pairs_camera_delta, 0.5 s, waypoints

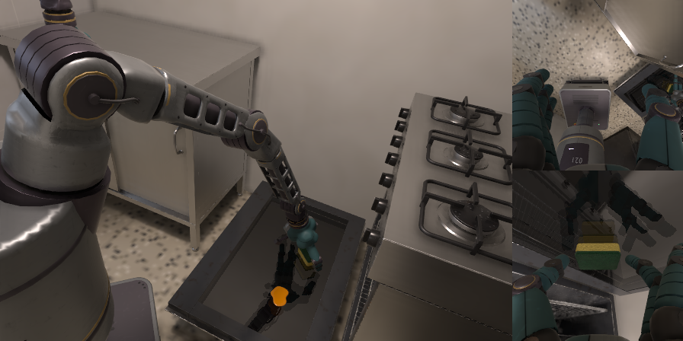R 233 359 1527, 28 69 67, -35 -58 74, 130, tips 0 -81 232, 37 160 210, 0 78 234, -37 164 206. L -594 -241 1163, -8 81 58, 94 -14 32, 202, tips 0 120 232, 37 -117 234, 0 -117 234, -37 -117 234. Camera 1386, 8 -81 -58

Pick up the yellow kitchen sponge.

R: position x=-1 y=+3 z=+2 rotation rx=+0.2 ry=+0.2 rz=-0.3 grip=+1 thumb thumb_x=+0 thumb_y=+0 thumb_z=+0 index index_x=+0 index_y=+5 index_z=-4 middle middle_x=+0 middle_y=+1 middle_z=+0 ring ring_x=+0 ring_y=+0 ring_z=+0 | L: position x=+0 y=+0 z=+0
